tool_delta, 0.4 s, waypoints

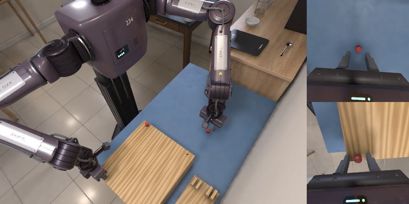R -311 798 223, 0 100 0, 76 0 -65, 45. L 195 843 446, 0 100 0, -76 0 65, 40. Base. Camera 901, -8 80 59, 99 10 0

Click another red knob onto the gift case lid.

R500500486500499500503 L500500506500501500497 B500501501
